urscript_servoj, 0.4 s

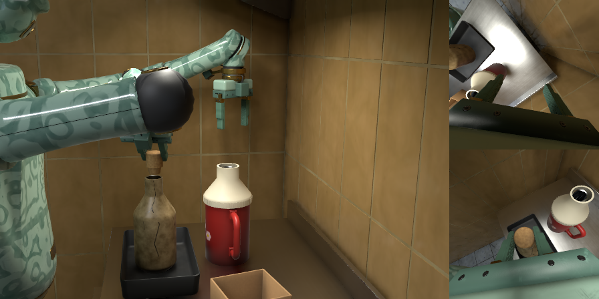R joints 108 17 -92 119 -120 60 23, 370 111 283, 21 62 -76, 95 -31 0, 37. L joints 99 30 -63 51 135 -149 -158, 602 318 318, 0 0 -100, 84 54 0, 83. Torso joints 363. Base. Camera 303 -997 534, 20 96 -21, 98 -20 1
servoj([1.8806, 0.3011, -1.6038, 2.0836, -2.0939, 1.0537, 0.4020]) # right
rq_move(170) # right
servoj([1.7199, 0.5262, -1.1000, 0.8946, 2.3509, -2.6048, -2.7588]) # left
rq_move(63) # left
set_torso([0.363])
set_base([0.000, 0.000, 0.0000])

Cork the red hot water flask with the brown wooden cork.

servoj([1.9557, 0.2347, -1.6296, 1.9677, -2.1862, 1.1514, 0.6152]) # right
rq_move(189) # right
servoj([1.7216, 0.5270, -1.1011, 0.8956, 2.3535, -2.6061, -2.7572]) # left
set_base([0.000, 0.000, 0.0002])
